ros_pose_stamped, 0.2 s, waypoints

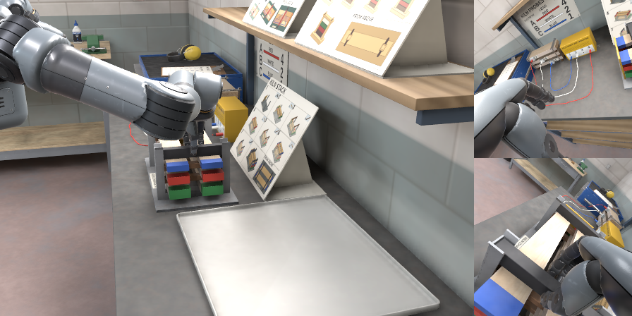R 558 -157 150, -1 2 -100, 50 86 1, 17, tips 17 31 123, 25 65 125, 6 64 125, -14 63 121. L 481 397 337, 0 0 -100, -100 0 0, 96, tips 17 13 122, 29 -106 123, 6 -107 125, -18 -107 121. Camera -332 -1139 625, 69 63 -36, 67 -74 0
right_pose: {position: {x: 0.5581, y: -0.1571, z: 0.1501}, orientation: {x: -0.260, y: -0.966, z: -0.007, w: 0.008}}
right_gripper: {position: 0.0170}
right_thumb: {thumb_x: 0.0168, thumb_y: 0.0307, thumb_z: 0.1234}
right_index: {index_x: 0.0251, index_y: 0.0646, index_z: 0.1247}
right_middle: {middle_x: 0.0056, middle_y: 0.0638, middle_z: 0.1249}
right_ring: {ring_x: -0.0140, ring_y: 0.0626, ring_z: 0.1208}
left_pose: {position: {x: 0.4812, y: 0.3973, z: 0.3365}, orientation: {x: 0.707, y: -0.707, z: 0.000, w: 0.000}}
left_gripper: {position: 0.0960}
left_thumb: {thumb_x: 0.0169, thumb_y: 0.0127, thumb_z: 0.1219}
left_index: {index_x: 0.0291, index_y: -0.1060, index_z: 0.1235}
left_middle: {middle_x: 0.0056, middle_y: -0.1069, middle_z: 0.1246}
left_ring: {ring_x: -0.0180, ring_y: -0.1070, ring_z: 0.1210}

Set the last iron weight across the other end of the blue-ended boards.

right_pose: {position: {x: 0.5574, y: -0.1576, z: 0.1643}, orientation: {x: -0.262, y: -0.965, z: -0.007, w: 0.008}}
right_gripper: {position: 0.0188}
right_thumb: {thumb_x: 0.0168, thumb_y: 0.0298, thumb_z: 0.1234}
right_index: {index_x: 0.0251, index_y: 0.0665, index_z: 0.1247}
right_middle: {middle_x: 0.0056, middle_y: 0.0657, middle_z: 0.1249}
right_ring: {ring_x: -0.0140, ring_y: 0.0650, ring_z: 0.1208}
left_pose: {position: {x: 0.4806, y: 0.3974, z: 0.3368}, orientation: {x: 0.707, y: -0.707, z: 0.000, w: 0.000}}
